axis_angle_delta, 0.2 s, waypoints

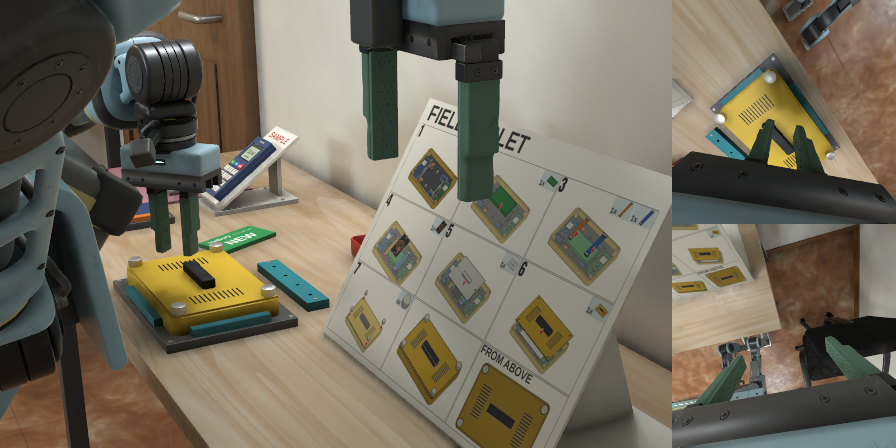R 364 -404 1102, -1 0 -100, 0 -100 0, 110. L 373 221 860, -1 0 -100, -64 77 0, 28. Base. Camera 21 -1011 1283, 40 87 -31, 90 -43 -3

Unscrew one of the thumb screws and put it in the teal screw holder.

right position: 0.0 0.0 0.0; rotation: -0.89 0.44 -0.10 0.1
left position: -0.9 4.1 -0.8; rotation: 0.02 -0.01 -1.00 22.0
base: 0.0 0.0 0.0
